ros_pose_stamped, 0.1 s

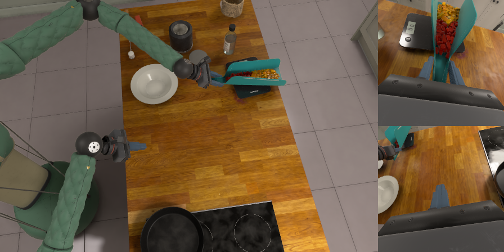R 687 318 195, 59 50 -64, 64 -77 0, 0. L 821 804 57, 72 40 -57, 50 -87 2, 37. Camera 1035 34 1240, -19 38 -91, 91 41 -2
right_pose: {position: {x: 0.6874, y: 0.3179, z: 0.1952}, orientation: {x: -0.851, y: -0.310, z: -0.398, w: 0.146}}
right_gripper: {position: 0.0000}
left_pose: {position: {x: 0.8205, y: 0.8042, z: 0.0566}, orientation: {x: -0.855, y: -0.233, z: -0.450, w: 0.113}}
left_gripper: {position: 0.0372}

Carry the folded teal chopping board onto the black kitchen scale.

right_pose: {position: {x: 0.6873, y: 0.3177, z: 0.1951}, orientation: {x: -0.851, y: -0.310, z: -0.398, w: 0.146}}
left_pose: {position: {x: 0.8197, y: 0.8095, z: 0.0474}, orientation: {x: -0.850, y: -0.251, z: -0.447, w: 0.123}}
left_gripper: {position: 0.0282}
